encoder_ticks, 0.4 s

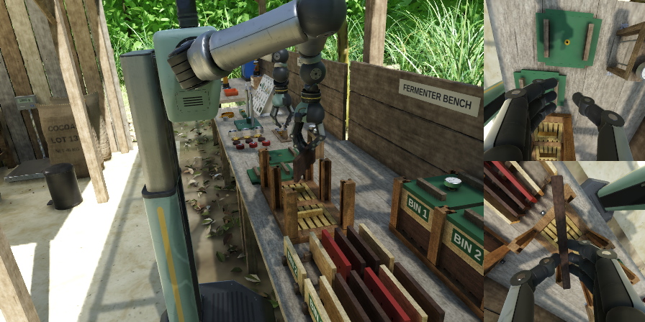R joints 111 35 -112 128 -71 12 34, 391 -136 301, -8 1 -100, -84 54 7, 8, tips 0 -13 144, 23 12 146, 0 12 146, -23 12 146. L joints 111 77 -127 116 -73 -3 -48, 404 433 219, 0 1 -100, 99 10 0, 24, tips 0 22 145, 23 -20 147, 0 -20 147, -23 -20 147. Torso joints 839. Base. Camera 152 -1165 690, 2 93 -38, 99 -6 -8
3311,2443,778,3503,1237,2186,2431,8,0,-13,144,23,12,146,0,12,146,-23,12,146,3314,2929,601,3362,1213,2009,1503,24,0,22,145,23,-20,147,0,-20,147,-23,-20,147,839,0,0,2048

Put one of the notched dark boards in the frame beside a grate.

3273,2261,832,3384,1248,2205,2707,0,0,15,127,23,-4,139,0,-4,139,-23,-4,139,3312,2929,600,3362,1216,2008,1503,24,0,22,145,23,-21,147,0,-21,147,-23,-21,147,841,0,0,2048
